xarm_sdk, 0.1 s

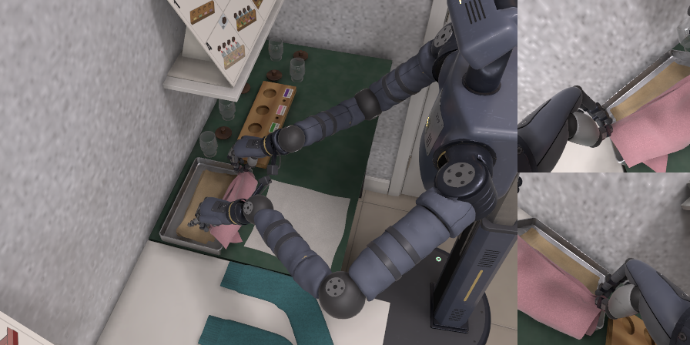R 621 -27 90, 28 -3 -96, 96 -10 28, 0, tips 15 38 124, 21 51 126, 4 55 125, -13 47 121, -28 49 109. L 656 177 109, 27 -6 -96, -94 22 -28, 0, tips 15 -37 124, 21 -50 125, 4 -52 124, -13 -47 122, -28 -90 109. Base. Camera 320 950 1372, 15 -60 -79, -98 -18 -5
right.set_servo_cartesian([621.0, -27.2, 89.6, 163.8, -0.1, 84.1])
right.set_gripper_position(1)
right.move_thumb(14.6, 37.7, 123.8)
right.move_index(20.8, 51.1, 125.8)
right.move_middle(4.4, 54.7, 124.6)
right.move_ring(-12.5, 47.3, 121.4)
right.move_little(-27.8, 49.3, 109.0)
left.set_servo_cartesian([655.6, 177.4, 109.4, -163.9, 0.4, -103.1])
left.set_gripper_position(0)
left.move_thumb(15.0, -36.8, 123.7)
left.move_index(20.9, -49.7, 125.5)
left.move_middle(4.1, -52.3, 124.4)
left.move_ring(-12.6, -47.0, 121.8)
left.move_little(-28.0, -90.1, 108.9)
base.move(0.0, 0.0, 0.0)

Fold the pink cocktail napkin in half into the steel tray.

right.set_servo_cartesian([636.1, -28.9, 87.3, 164.4, -0.3, 83.1])
right.set_gripper_position(0)
right.move_thumb(15.9, 46.1, 121.1)
right.move_index(20.3, 43.6, 123.2)
right.move_middle(4.4, 54.7, 124.3)
right.move_ring(-12.5, 47.2, 121.4)
right.move_little(-27.7, 49.9, 109.0)
left.set_servo_cartesian([673.9, 175.4, 108.2, -164.4, 0.1, -104.1])
left.move_thumb(16.2, -45.4, 121.0)
left.move_index(20.2, -43.2, 123.4)
left.move_middle(4.5, -52.0, 124.3)
left.move_little(-27.7, -90.2, 109.0)
